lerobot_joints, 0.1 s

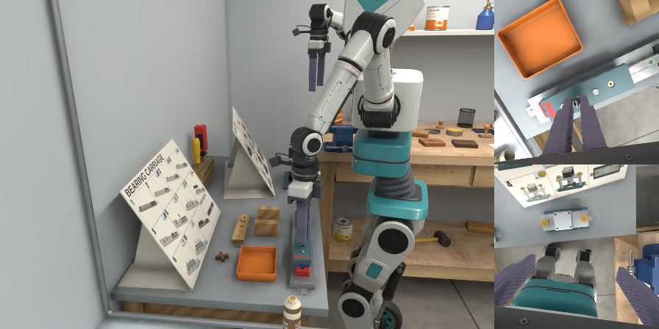R joints 140 20 -92 97 -41 98 -99, 302 -38 387, 0 0 -100, 0 -100 0, 128. L joints -3 142 -62 115 -27 32 133, 189 579 91, 0 1 -100, -4 -100 -1, 12. Torso joints 384. Base. Camera -16 1461 623, 35 -87 -34, -93 -37 -2
{"right_j1.pos": 140.3, "right_j2.pos": 19.7, "right_j3.pos": -91.8, "right_j4.pos": 97.4, "right_j5.pos": -40.8, "right_j6.pos": 98.2, "right_j7.pos": -99.3, "right_grip.pos": 100, "left_j1.pos": -2.9, "left_j2.pos": 142.5, "left_j3.pos": -62.3, "left_j4.pos": 114.6, "left_j5.pos": -26.6, "left_j6.pos": 32.4, "left_j7.pos": 132.5, "left_grip.pos": 9, "t1.pos": 383.8, "forward.pos": 0.0, "left.pos": 0.0, "turn_left.pos": 0.0}

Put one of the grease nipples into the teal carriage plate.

{"right_j1.pos": 140.3, "right_j2.pos": 19.7, "right_j3.pos": -91.8, "right_j4.pos": 97.4, "right_j5.pos": -40.8, "right_j6.pos": 98.2, "right_j7.pos": -99.3, "right_grip.pos": 100, "left_j1.pos": -3.8, "left_j2.pos": 142.7, "left_j3.pos": -62.2, "left_j4.pos": 114.7, "left_j5.pos": -25.3, "left_j6.pos": 31.9, "left_j7.pos": 134.5, "left_grip.pos": 0, "t1.pos": 383.9, "forward.pos": 0.0, "left.pos": 0.0, "turn_left.pos": 0.0}
